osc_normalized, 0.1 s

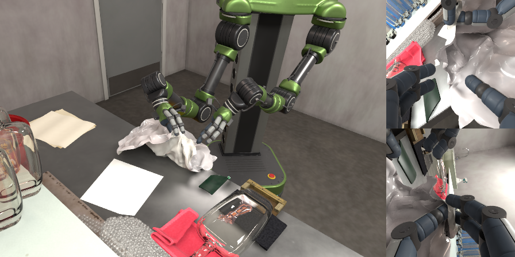R 579 -493 880, 93 36 -5, 7 -3 100, 0, tips 0 -4 145, 12 2 146, -12 2 147. L 575 -406 847, 63 -65 -42, -71 -26 -66, 38, tips 0 28 145, 12 -28 147, -12 -28 147. Camera 1350 -570 1403, -83 13 -55, 11 99 7

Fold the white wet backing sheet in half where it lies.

[0.000, 0.000, 0.000, 0.000, 0.000, 0.000, 1.00, 0.000, 0.000, 0.000, 0.000, 0.000, 0.000, 0.000, 0.000, 0.000, 0.006, 0.003, 0.022, 0.076, -0.039, -0.063, 0.37, 0.000, 0.000, 0.000, 0.000, 0.000, 0.000, 0.000, 0.000, 0.000]
